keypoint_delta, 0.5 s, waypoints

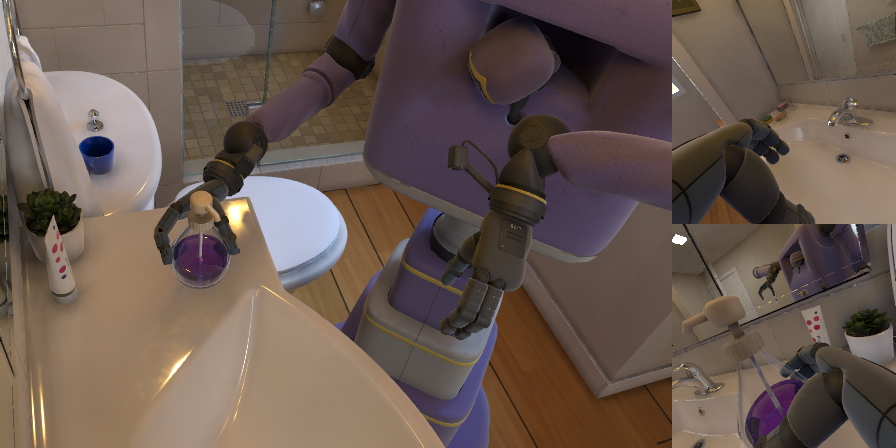R -87 763 639, 24 44 -87, -96 -3 -28, 80, tips 19 -12 104, 26 84 107, 7 84 107. L 232 595 463, -29 95 -11, 5 13 99, 65, tips 17 0 106, 26 -80 107, 7 -80 107. Camera 858, 11 72 68, 99 -15 0

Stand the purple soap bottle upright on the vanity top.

R471543532468493482492499508t499533503i500468494m500478498 L500500500500500504499499495t500501500i500500500m500499499
